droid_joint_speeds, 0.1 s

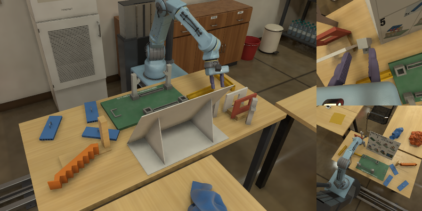R joints 20 26 27 93 -41 43 -159, 662 -30 168, 49 -10 -87, -19 -98 0, 38. Torso joints 380. Base. Camera 1395 -780 809, -68 42 -60, 51 86 2

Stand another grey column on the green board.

[-0.02, 0.01, -0.01, 0.00, -0.01, -0.01, 0.02, 0.47, 0.000, 0.000, 0.000, 0.00]
